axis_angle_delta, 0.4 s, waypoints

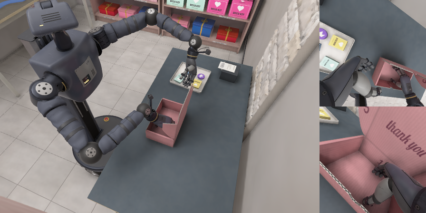R 559 2 17, 0 11 -99, 97 25 3, 82, tips 14 -2 124, 21 95 125, 4 94 125, -13 94 122, -28 95 107. L 589 231 184, -30 -86 -42, -45 -26 86, 63, tips 15 -8 124, 21 -86 125, 4 -86 125, -12 -87 121, -28 -89 109. Base. Camera 733 -561 987, -21 57 -80, 93 36 1

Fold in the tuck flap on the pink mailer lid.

right position: -0.1 -0.1 -1.3; rotation: 0.53 0.83 -0.15 0.2; gripper: 8.0; thumb: 0.1 0.3 0.0; index: 0.0 -0.1 0.0; middle: 0.0 0.1 0.1; ring: 0.0 -0.1 0.0; little: 0.0 0.0 0.0
left position: 2.4 0.1 2.6; rotation: -0.39 0.79 0.47 27.0; gripper: 6.3; thumb: 0.0 0.0 0.0; index: 0.0 0.0 0.0; middle: 0.0 0.0 0.0; ring: 0.0 0.0 0.0
